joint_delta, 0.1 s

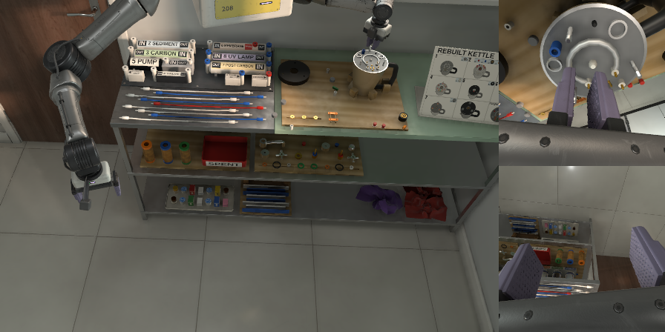R joints 33 62 -36 82 67 -87 8, 490 -539 364, 0 0 -100, 0 -100 0, 94. L joints -46 6 67 106 44 -89 63, -68 589 246, 0 0 -100, 86 52 0, 17. Torso joints 693. Base. Camera 1278 -337 1456, -57 17 -80, 26 97 2

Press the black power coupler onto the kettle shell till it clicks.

L552546485491471460581529 B500500500
